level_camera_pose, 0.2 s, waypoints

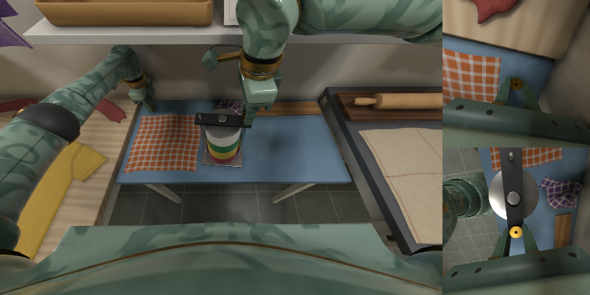R 65 284 248, 0 100 0, -9 0 100, 24. L -310 488 474, 0 100 0, 0 0 100, 24. Base. Camera 504, 0 88 48, 100 0 0
R516571312500600500491500600024 L423622368500600500500500600024 B500500500

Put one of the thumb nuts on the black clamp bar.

R516571312500600500491500600000 L423622369500600500500500600014
